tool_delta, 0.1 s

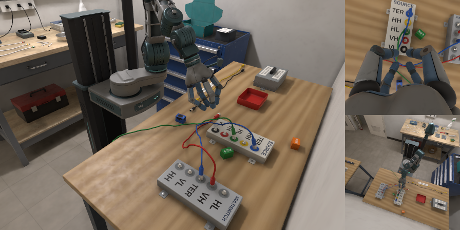R 153 449 705, 42 84 -33, -89 30 -35, 32, tips 0 -26 157, 26 0 158, 0 26 157, -26 0 158. Base. Camera 583, 1 58 81, 100 -2 0

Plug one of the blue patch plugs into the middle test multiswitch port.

R497531493492503484500i501500500m500500500 B500500500
